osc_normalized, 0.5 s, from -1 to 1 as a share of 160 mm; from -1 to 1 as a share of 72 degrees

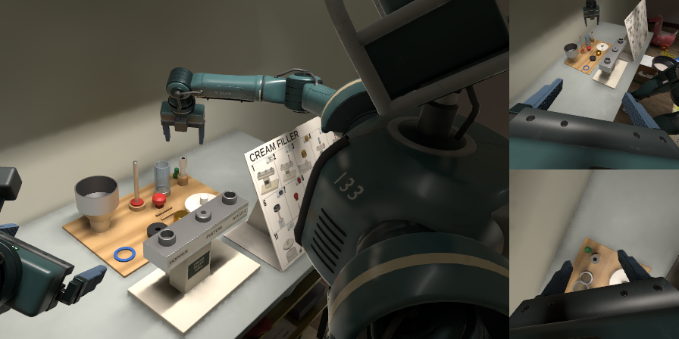R 471 -603 164, 3 -38 -92, -100 -10 1, 83. L 458 120 375, 1 -83 -56, -96 15 -24, 110. Base. Camera 209 496 761, 4 -85 -52, -99 -11 10

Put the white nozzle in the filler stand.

[0.020, -0.004, -0.143, 0.000, -0.001, -0.002, 0.24, 0.000, 0.000, 0.000, 0.000, 0.000, 0.000, -1.00, 0.000, 0.000, 0.000]
